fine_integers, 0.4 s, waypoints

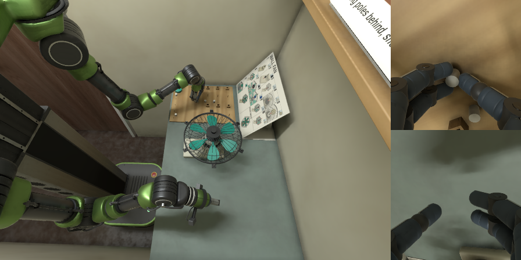R 544 -158 136, 34 6 -94, -93 18 -32, 30, tips 0 -24 146, 12 23 147, -12 23 147. L 489 463 29, -6 -7 -100, 60 79 -9, 4, tips 0 11 145, 12 -12 146, -12 -9 147. Base. Camera 498 -269 877, -1 51 -86, 100 3 0
54397,-15816,13584,-18234,21602,-2435,3000,0,-2417,14587,1151,2259,14687,-1152,2328,14711,48925,46350,2948,-9970,-29454,1379,385,0,1054,14532,1152,-1169,14624,-1151,-912,14677,0,0,0

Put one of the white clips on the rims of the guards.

54390,-15821,13592,-18233,21601,-2433,3003,0,-2412,14591,1151,2267,14682,-1152,2337,14706,50669,40544,9558,-10978,-29358,919,25,0,658,14462,1151,-832,14571,-1151,-727,14658,0,-7,-3
